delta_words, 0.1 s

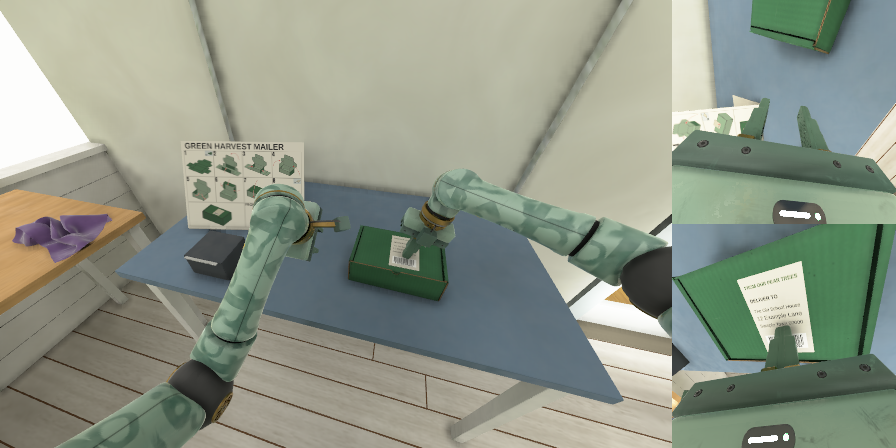R 188 430 410, -25 97 8, 93 26 -27, 0. L -49 367 394, 18 79 59, -21 61 -76, 40. Base. Head 0 39. Camera 524, 0 63 78, 100 0 0

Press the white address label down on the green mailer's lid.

R left 3 up 7 near 9 tipaway 0 L right 0 B500500500 E501500
